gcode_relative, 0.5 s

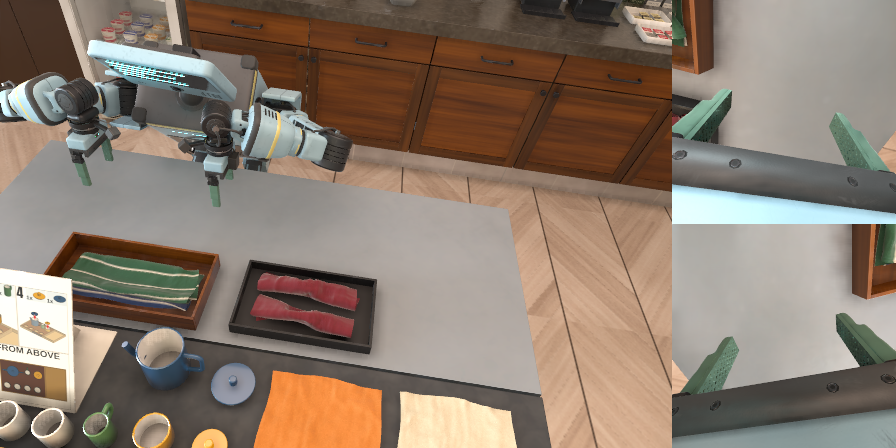R 475 -172 149, 10 0 -100, 100 0 10, 107. L 476 170 148, 8 0 -100, -100 -1 -8, 108. Base. Camera 1353 513 1010, -69 -2 -73, -13 99 9

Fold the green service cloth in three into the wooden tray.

M2
